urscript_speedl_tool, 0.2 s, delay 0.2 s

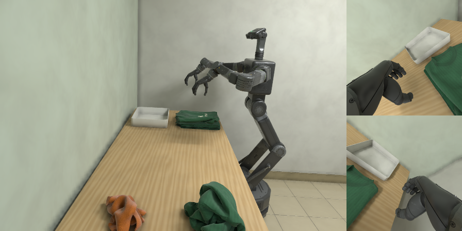R 176 395 2272, -3 100 0, -100 -3 4, 55, tips 15 12 124, 21 81 125, 4 82 125, -12 82 122, -28 85 109. L 213 386 1848, -3 100 0, 100 3 -4, 55, tips 15 -12 124, 21 -82 125, 4 -82 125, -13 -83 122, -28 -84 110. Base. Camera 678, 1 29 96, 100 -5 0

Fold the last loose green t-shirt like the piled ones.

speedl(in_tool([0.000, 0.000, 0.000, 0.00, 0.00, 0.00]), a=5) # right
rq_move(108) # right
set_thumb([0.000, 0.000, 0.000]) # right
set_index([0.000, 0.000, 0.000]) # right
set_middle([0.000, 0.000, 0.000]) # right
set_ring([0.000, 0.000, 0.000]) # right
set_little([0.000, 0.000, 0.000]) # right
speedl(in_tool([0.000, 0.000, 0.000, 0.00, 0.00, 0.00]), a=5) # left
rq_move(109) # left
set_thumb([0.000, 0.000, 0.000]) # left
set_index([0.000, 0.000, 0.000]) # left
set_middle([0.000, 0.000, 0.000]) # left
set_ring([0.000, 0.000, 0.000]) # left
set_little([0.000, 0.000, 0.000]) # left
set_base([-0.005, 0.052, 0.00])
